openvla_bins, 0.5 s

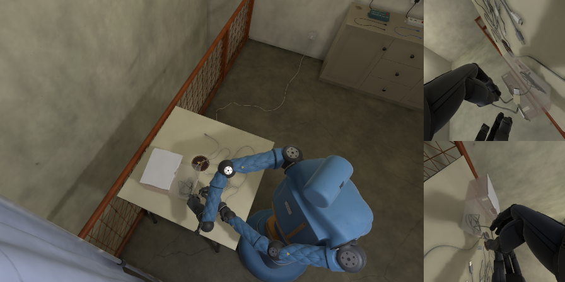R -89 346 1532, 14 -10 99, -76 -65 4, 21, tips 17 29 123, 25 66 124, 6 65 124, -13 40 67. L -60 305 1567, -96 -20 19, -27 82 -51, 0, tips 14 -43 123, 24 -48 124, 6 -50 125, -13 -48 121. Camera 2377, 3 -52 -85

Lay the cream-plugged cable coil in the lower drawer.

130 127 143 128 129 128 52 128 127 128 127 127 128 128 128 128 128 128 128 128 128 128 128 128 128 0 128 128 128 128 128 128 128 128 128 128 128 128
